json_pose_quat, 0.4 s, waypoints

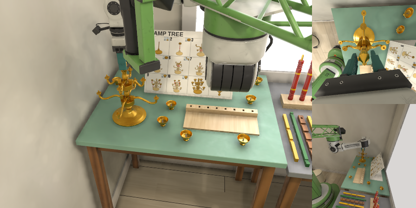R 805 102 259, 0 0 -100, 87 -50 0, 40. Base. Camera -120 425 765, 73 -36 -59, -47 -88 -4
{"arm": {"position": [0.805, 0.102, 0.259], "rotation": [0.000, 0.866, 0.500, -0.002], "gripper": 0.040}, "base": [0.000, 0.000, 0.000]}

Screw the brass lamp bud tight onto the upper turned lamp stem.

{"arm": {"position": [0.805, 0.103, 0.258], "rotation": [0.001, 0.546, 0.838, -0.002]}}
